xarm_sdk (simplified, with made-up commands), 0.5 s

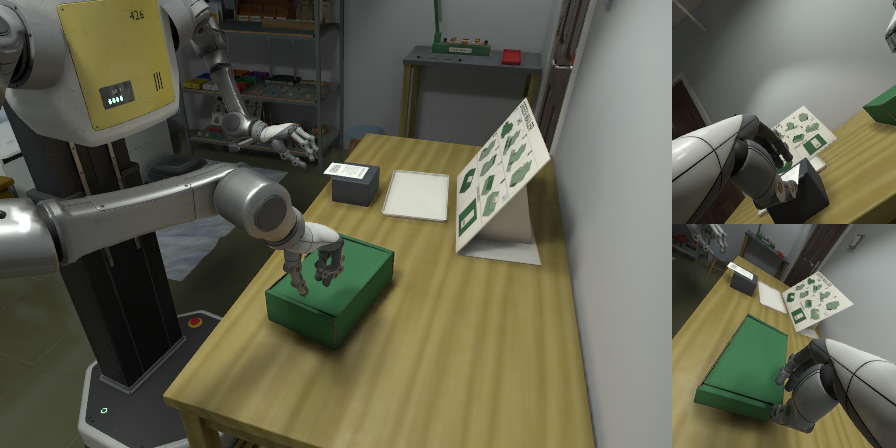R 576 -110 905, 0 0 -100, 35 94 0, 27, tips 15 29 134, 26 72 135, 6 73 135, -11 44 71. L 289 384 875, 72 8 -69, -69 -6 -72, 26, tips 15 -29 134, 26 -71 135, 7 -72 135, -11 -44 71. Base. Camera 875 -633 1403, -37 76 -54, 90 44 0
right.set_servo_cartesian([576.0, -109.8, 904.7, -180.0, 0.0, 159.7])
right.set_gripper_position(225)
right.move_thumb(15.0, 29.0, 134.0)
right.move_index(25.9, 72.4, 135.1)
right.move_middle(6.5, 73.0, 135.3)
right.move_ring(-11.2, 43.7, 71.3)
left.set_servo_cartesian([289.2, 384.4, 875.4, -133.7, 0.5, -84.4])
left.set_gripper_position(213)
left.move_thumb(15.1, -29.3, 133.9)
left.move_index(25.8, -71.4, 135.2)
left.move_middle(6.6, -71.5, 135.4)
left.move_ring(-10.6, -43.6, 71.1)
base.move(0.0, 0.0, 0.0)

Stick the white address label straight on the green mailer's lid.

right.set_servo_cartesian([576.3, -109.5, 904.6, -180.0, 0.0, 159.7])
right.set_gripper_position(229)
right.move_thumb(14.9, 29.2, 134.0)
right.move_index(26.0, 73.2, 135.1)
right.move_middle(6.5, 73.1, 135.3)
right.move_ring(-11.2, 43.7, 71.4)
left.set_servo_cartesian([292.8, 433.3, 850.7, -128.3, 0.0, -82.8])
left.set_gripper_position(215)
left.move_thumb(14.6, -28.7, 133.8)
left.move_index(25.8, -70.9, 135.2)
left.move_middle(6.6, -71.0, 135.4)
base.move(0.0, 0.1, 0.0)
